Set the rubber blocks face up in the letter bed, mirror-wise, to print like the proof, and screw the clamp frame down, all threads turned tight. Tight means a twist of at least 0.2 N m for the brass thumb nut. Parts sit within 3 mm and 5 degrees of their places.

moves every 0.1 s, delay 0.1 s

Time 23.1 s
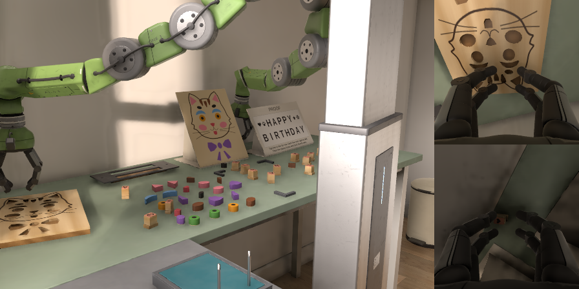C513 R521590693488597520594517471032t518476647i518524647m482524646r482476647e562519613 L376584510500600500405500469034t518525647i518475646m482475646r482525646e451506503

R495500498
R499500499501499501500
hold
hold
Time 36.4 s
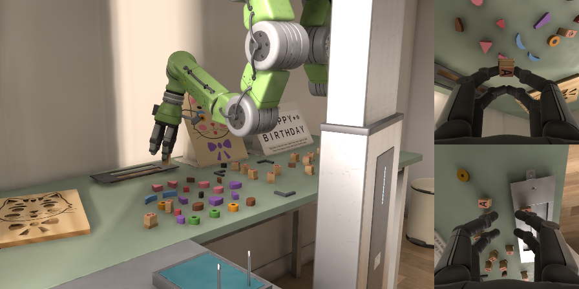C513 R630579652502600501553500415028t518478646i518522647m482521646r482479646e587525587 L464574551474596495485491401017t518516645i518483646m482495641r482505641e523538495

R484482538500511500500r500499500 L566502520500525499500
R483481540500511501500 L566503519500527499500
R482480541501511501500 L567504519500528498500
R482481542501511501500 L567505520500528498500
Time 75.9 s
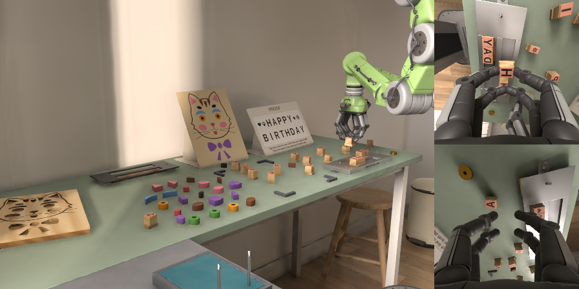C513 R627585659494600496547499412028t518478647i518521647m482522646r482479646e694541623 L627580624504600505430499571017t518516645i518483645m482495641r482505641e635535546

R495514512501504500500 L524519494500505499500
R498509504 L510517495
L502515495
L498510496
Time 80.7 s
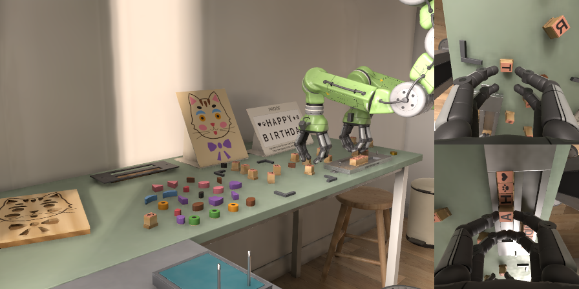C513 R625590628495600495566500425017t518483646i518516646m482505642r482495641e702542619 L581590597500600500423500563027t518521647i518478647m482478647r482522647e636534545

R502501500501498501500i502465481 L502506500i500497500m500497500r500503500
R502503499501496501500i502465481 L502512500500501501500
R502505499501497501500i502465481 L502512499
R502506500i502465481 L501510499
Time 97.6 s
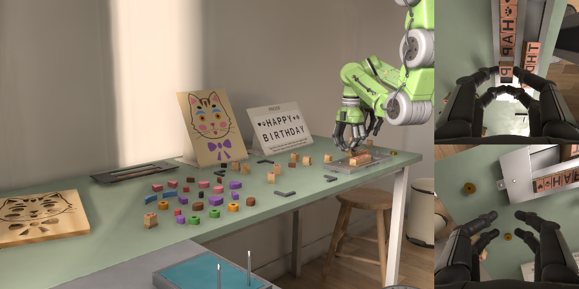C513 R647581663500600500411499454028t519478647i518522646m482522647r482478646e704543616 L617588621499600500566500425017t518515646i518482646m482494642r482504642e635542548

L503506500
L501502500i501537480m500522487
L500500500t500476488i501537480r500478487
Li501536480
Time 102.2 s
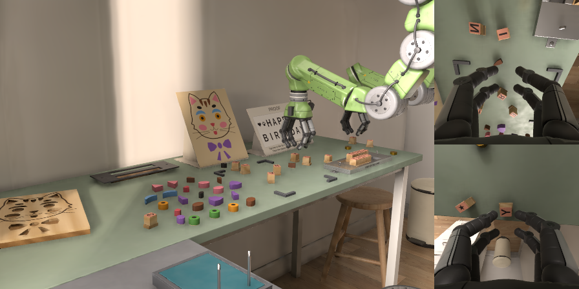C513 R651590713505600505426500568028t519478647i518522646m482522647r482478646e686540644 L569580608501600500571500429028t519522647i518478647m482478646r482521646e623538557

L501500499
R501500499t500497500i500503500m500503500r500497500
R502506500
R502512501500501500500i500503500
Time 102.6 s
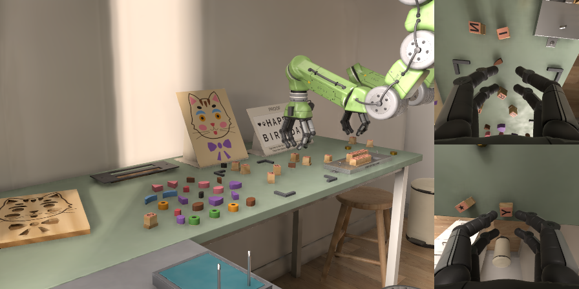C513 R652590713505600505426500567030t519476647i518523646m482523647r482477646e686540644 L569581608500600500571500429028t519522647i518478647m482478646r482521646e623538557

R501513500
R501509500
R501505499
hold
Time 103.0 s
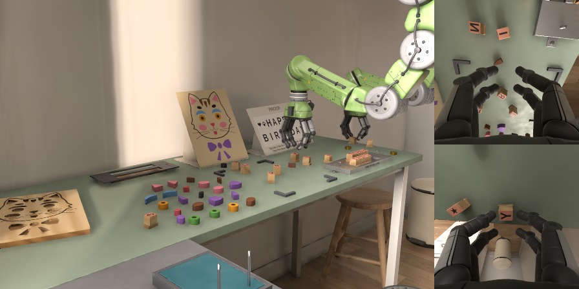C513 R652595714505600505427500568034t519475647i518525646m482525647r482475646e687540644 L569581608500600500571500429028t519522647i518478647m482478646r482521646e623538557

hold
hold
Rt500503500i500498500m500497500r500502500 L499499498500501500500
Rt500509500i500492500m500491500r500508500 L497499498500502500500
Rt500509500i500491500r500509500 L495500496500504500500
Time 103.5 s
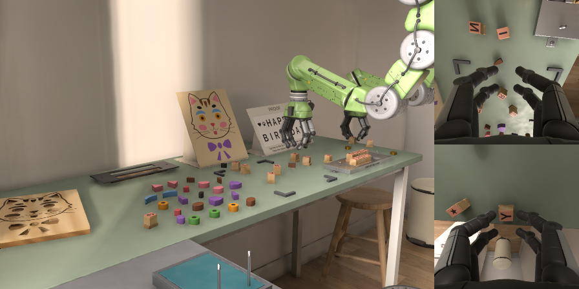C513 R652595714505600505427500568034t519475647i518525646m482525647r482476646e687540644 L569580608500600500570500429028t519522647i518478647m482478646r482521646e623538557

Rt500507498i500490497m500489497r500510497 L494500495500505500500
Rt500515494i500477491m500477490r500522491 L493500494500506500500
R500497499500499500500t500524488i500466482m500468482r500531483 L492499494500507501500
R499487498500494500500t500525488i500466482m500472484r500528485 L491499493500507501500
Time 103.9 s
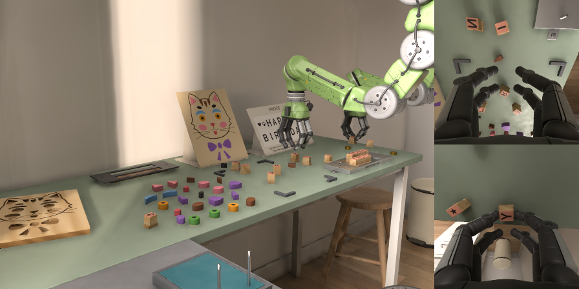C513 R652595714505600505427500568019t519483646i518517646m482506642r482493642e687540644 L566581606500600500564500423028t519522647i518478647m482478646r482521646e622538557

R498476495500487500500t500526487i500465481 L490500493499508501500
R493468486500478500500 L489500492499508501500
R486466475500470500500 L489500491499508501500
R477471461500461500500m500478487 L489500491500509501500
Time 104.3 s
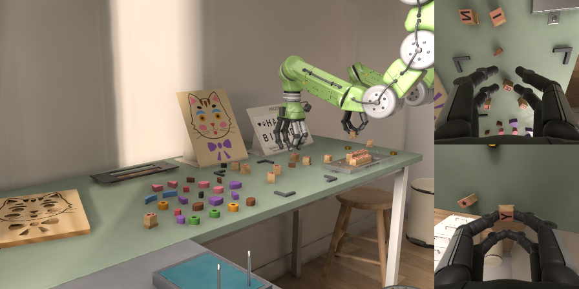C513 R651587711504600506416500554018t519484646i518517646m482505641r482495641e687540642 L562581603499600499556500417028t519522647i518478647m482478646r482521646e621537557

R472478450500454500500 L489501491500510502500
R469485443500448499500 L489501491499509502500
R468490439499445499500 L489501492499509502500
R470495436499443500500 L489501493499509502500
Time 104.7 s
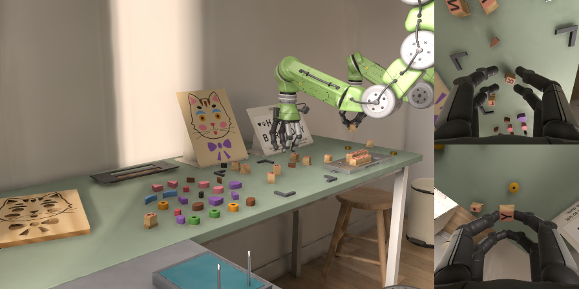C513 R640577692499600508400500493017t519484646i518517646m482505641r482495641e688541633 L557581600497600499545500411028t519522647i518478647m482478646r482521646e620537557

R472499435499442500500 L489502492499509502500
R475501435499441500500 L490503492500508502500
R476502434499441500500 L490504493500508501500
R477504433499442500500 L491504494500508501500
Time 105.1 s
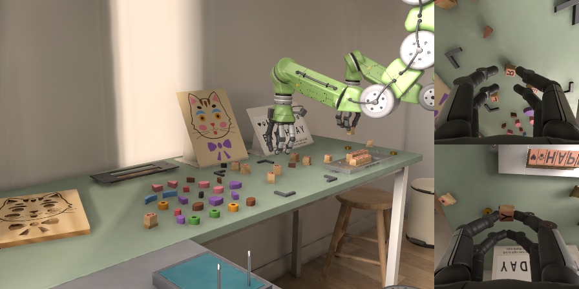C513 R627576662494600505446501416017t519484646i518517646m482505641r482494641e693542623 L552583596495600498532500405028t519522647i518478647m482478646r482521646e618537556

R478505433498443500500 L492505494500508501500
R479508434498446500500 L493508494500507501500
R480509436499449500500 L494509495500506501500
R483512443499456501500 L495509496500505501500
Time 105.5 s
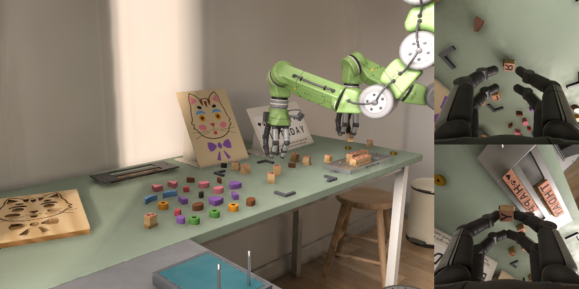C513 R617579635494600499523501403017t519484646i518517646m482505641r482494641e692541621 L548586594494600499521500402028t519522647i518478647m482478646r482521646e617537556

R486514453498464501500 L496509497500504501500
R491514469499475501500 L498507498
R496512485499486501500 L500504499500501500500
R501513496499494501500 L501501500500501500500
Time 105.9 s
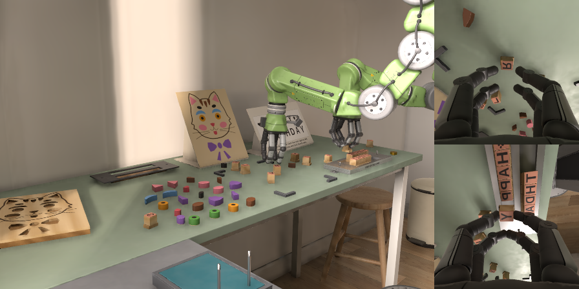C513 R612584619495600497562501421017t519484646i518517646m482505641r482494641e690542620 L546589593493600499516500401028t519522647i518478647m482478646r482521646e617538556

R505513502
R505510503
R503506502500500500500
hold
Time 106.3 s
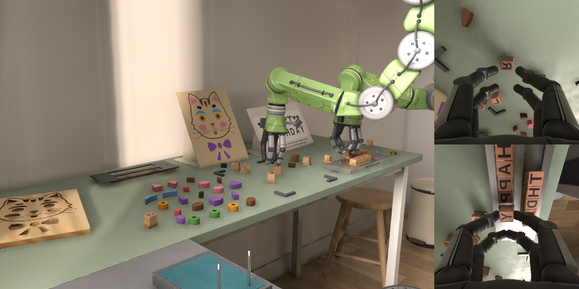C513 R613589618495600496566500425017t519484646i518517646m482505641r482494641e692542620 L546590593493600499515500401028t519522647i518478647m482478646r482521646e617538556

R501500500 L501500499
hold
hold
hold
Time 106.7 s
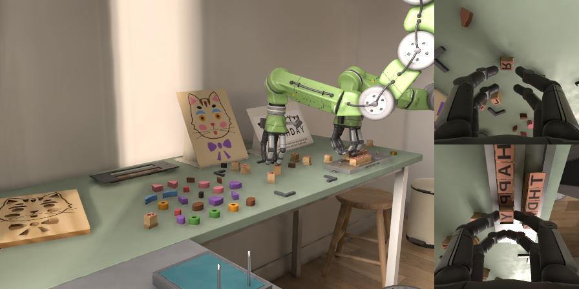C513 R613590619495600496566500425017t519484646i518517646m482505641r482494641e692542620 L546590593493600499515500401028t519522647i518478647m482478646r482521646e617538555

R501500500
L501499501
L502499501
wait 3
R501501500501499500500 L501506500500501500500t500503500i500497499m500497500r500504500
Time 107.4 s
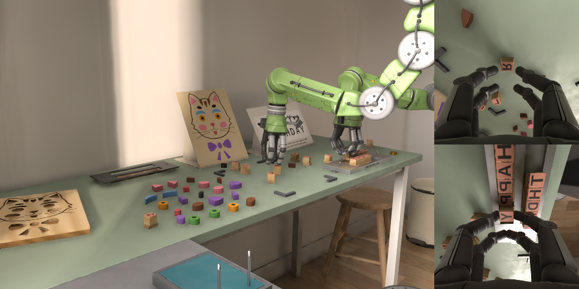C513 R613590619495600496566500425017t519484646i518517646m482505641r482494641e692542620 L547590593493600499515500401028t519522647i518478647m482478646r482521646e617538556

R501504500502498500500 L501512500
R501506500 L501513500i500498500m500497500
R501506500 L501509500
R502505502499500499500 L501505500
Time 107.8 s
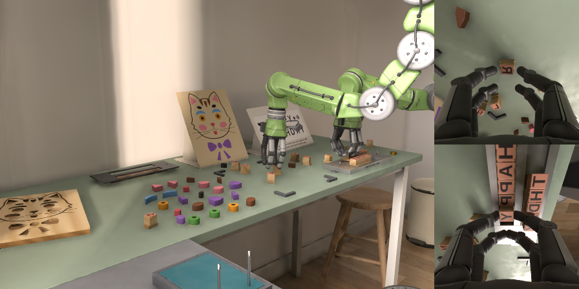C513 R613592619495600497567501426017t519484646i518517646m482505641r482494641e693543619 L547594593493600499515500401033t519525647i518475646m482476646r482525646e617539555

R503503503497500497500 L501501500
R503501503
R502500501
hold
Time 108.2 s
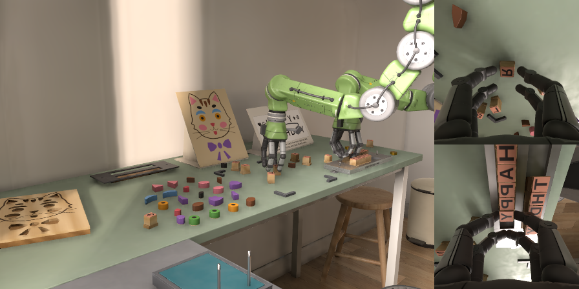C513 R614593620498600495567497426017t519484646i518517646m482505641r482494641e692543620 L547595593493600499514500401034t519525647i518475647m482475646r482525646e618539555

hold
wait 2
R502501501
hold
hold
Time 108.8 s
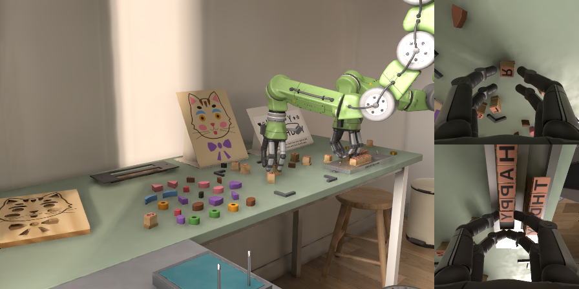C513 R614593620498600495567498426017t519484646i518517646m482505641r482494641e692543620 L547595593493600499515500401034t519525647i518475647m482475646r482525646e618539555

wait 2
R502499501499500499500t500513495i500481493m500488495r500512495 Lt500495500i500506500m500505500r500495500
R501499501498500498500t500499500i500499500m500499500r500501500 Lt500489500i500512500m500511500r500490500
R501500501498500498500i500501500m500501500r500499500 Lt500489500m500511500r500489500
R501500501t500499500i500501500m500501500r500499500 Lt500496499i500506498m500506499r500495499
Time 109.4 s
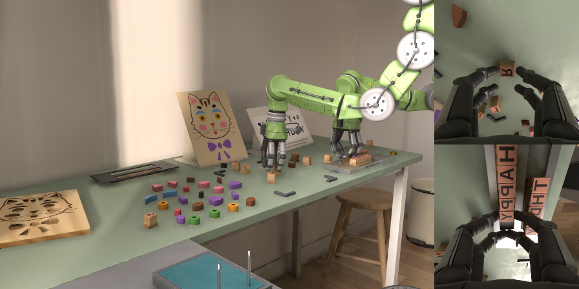C513 R614593620499600493567496426019t519483646i518518646m482505642r482494642e691542620 L547595593493600499515500401025t519521647i518480647m482479647r482522646e618539555

R501499501499500500500t500499499i500501499m500501499r500499499 Lt500489494i500518491m500515493r500484493
R501498500t500498500i500502500m500502500r500498500 L502498500500501500500t500480489i500531482m500526485r500474485
R501491500t500497500 L503488500500505500500t500475487i500534480m500528483r500471483
R501484501t500498500i500502500m500502500r500498500 L506476502500511500500t500474487i500535481m500522487r500479488
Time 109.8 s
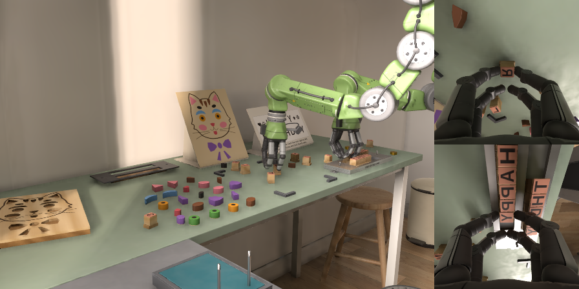C513 R614593620500600492567494426024t519480646i518520646m482508642r482491642e690542620 L547594593493600499513500401018t519518646i518484645m482495641r482506641e618539555

R503482507500501500500t500499500i500501500m500507501r500494501 L515468507500518500500i500534482m500521489
R507483514m500510503r500491503 L526466513500525500500
R511484524500502500500m500510503r500490503 L539470520500532500500t500475488
R514486533500503500500m500508503r500492503 L549476525499538500500
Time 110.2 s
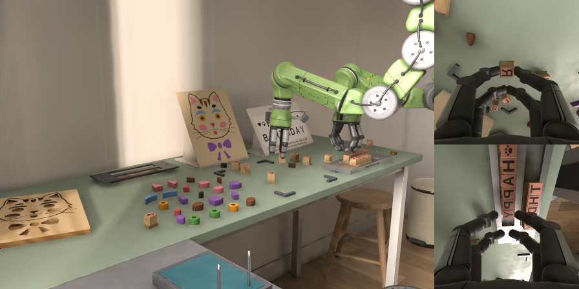C513 R616586624500600491566494425027t519479646i518522646m482515644r482485644e691541621 L554582597492600502484500401017t519517645i518484646m482495641r482506641e622537554

R517490542501504499500t500499501m500505502 L558484527499543500500
R519492547502504499500 L563490527500547499500
R521495551503504499500 L566495525500550499500
R523497554503505499500m500501500 L566497523500552499500
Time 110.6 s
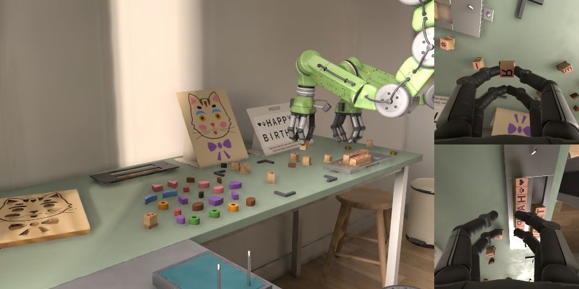C513 R623581642499600492562494422028t519478647i518522646m482521646r482479646e693540622 L578576609494600505429499430017t519517646i518484646m482496642r482506641e632536550

R524498556504505499500 L567500522500553499500
R524498556504505500500 L568502521500552499500
R524499555504505500500r500499500 L568505520500551499500
R524500554504505499500 L568507520500549499500
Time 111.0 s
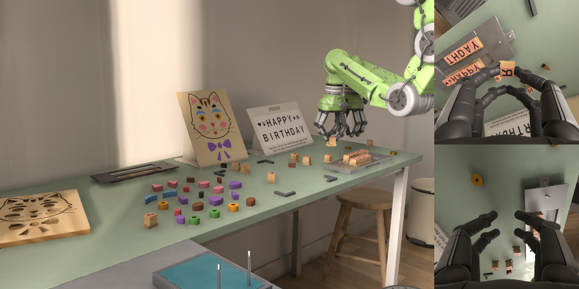C513 R631581663499600496557497418028t519478647i518522646m482521646r482479646e693539624 L602575617498600507401499488017t519517646i518484646m482496642r482506641e635535546

R523500550503504499500 L567509519500545499500
R521499545503504499500 L564511518500541499500
R519500538502504499500 L557514515500536498500
R517500531501503500500 L548516512500529498500
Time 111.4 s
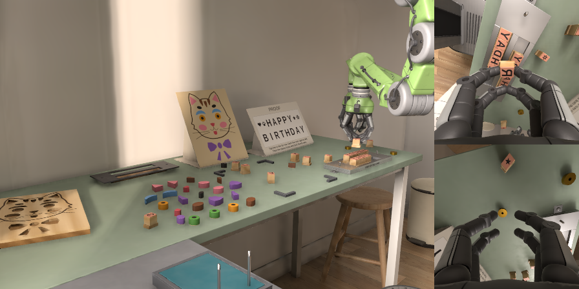C513 R641581686500600499551499414028t519478647i518522646m482522646r482478646e690538632 L632580627502600505417499556017t519517646i518484646m482496642r482506641e635535549

R512499521501502500500 L531515507501520499500
R507499511 L516513502501511499500
R503499504 L504513497501505499500
L498513495
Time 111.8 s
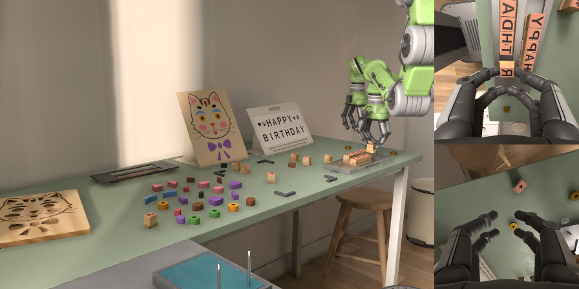C513 R645581694500600499548500412028t519478647i518522646m482522646r482478646e690537634 L643585630504600504433500575017t519517646i518484646m482496642r482506641e636536551

L497510496
L498506497
L499503499
L500501499
